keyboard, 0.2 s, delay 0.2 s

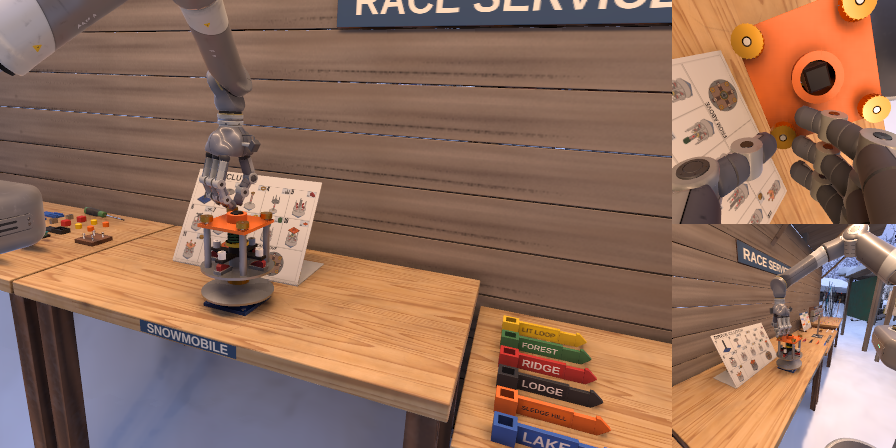R -248 246 1082, 0 100 0, -70 0 -71, 14, tips 0 -19 176, 30 19 178, 0 18 178, -30 18 178. Base. Camera 496, 1 27 96, 100 -5 0

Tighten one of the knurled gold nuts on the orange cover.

> f6
